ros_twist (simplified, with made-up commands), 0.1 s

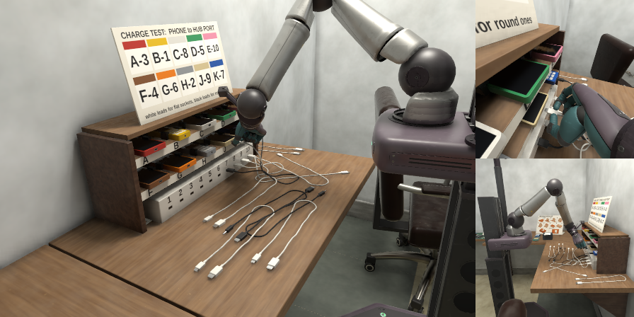R 563 -40 106, 52 -9 -85, -13 -99 2, 2, tips 18 34 106, 19 57 108, 6 45 64, -10 43 57, -22 42 52. Base. Camera 111 922 479, 40 -84 -37, -91 -41 -5

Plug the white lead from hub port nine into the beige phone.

twist: {linear: {x: 0.007, y: -0.001, z: 0.000}, angular: {x: 0.00, y: 0.00, z: 0.00}}
gripper: {position: 0.000}
thumb: {thumb_x: 0.000, thumb_y: 0.000, thumb_z: 0.000}
index: {index_x: 0.000, index_y: 0.000, index_z: 0.000}
middle: {middle_x: 0.000, middle_y: 0.000, middle_z: 0.000}
ring: {ring_x: 0.000, ring_y: 0.000, ring_z: 0.000}
little: {little_x: 0.000, little_y: 0.000, little_z: 0.000}
cmd_vel: {linear: {x: 0.000, y: 0.000}, angular: {z: 0.00}}
